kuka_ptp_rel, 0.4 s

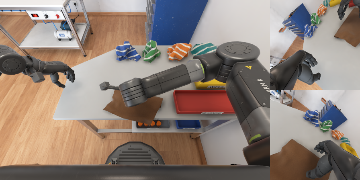R joints 83 14 -102 121 43 -102 120, 369 -1 60, -1 0 -100, 98 -22 -1, 77, tips 15 0 125, 21 92 126, 4 92 125, -13 93 122, -27 93 108. L joints 74 80 -79 117 82 -52 2, 414 321 97, -7 5 -100, -82 57 9, 29, tips 15 -25 125, 21 -69 125, 4 -69 126, -13 -69 122, -28 -72 109. Torso joints 278. Base. Head 0 55. Camera 89 3 553, 53 0 -85, 0 -100 0

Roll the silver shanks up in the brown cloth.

R: PTP_REL {A1 -1.61, A2 0.29, A3 -2.04, A4 -1.29, A5 -3.29, A6 1.10, A7 0.52}
R: GRIP(69.5)
R: SET_thumb({thumb_x 0.1, thumb_y 4.8, thumb_z 0.0})
R: SET_index({index_x 0.0, index_y -1.8, index_z 0.0})
R: SET_middle({middle_x 0.0, middle_y -1.6, middle_z 0.0})
L: GRIP(29.4)
